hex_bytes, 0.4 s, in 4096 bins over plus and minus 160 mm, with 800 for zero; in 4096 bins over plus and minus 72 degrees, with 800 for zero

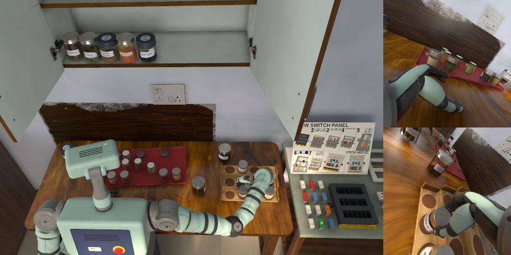R 213 1474 943, 0 100 0, -77 0 64, 41, tips 12 8 105, 17 64 105, 3 61 106. L -458 1518 924, 92 34 21, 22 0 -97, 66, tips 13 0 105, 18 -79 106, 3 -78 105. Base. Camera 2267, -3 73 69, 100 4 0

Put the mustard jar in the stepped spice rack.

8067FA8267FE8048036217FD7AC8007FF85A8028018528028008008008008008002DC800800800800800800800800800800800800
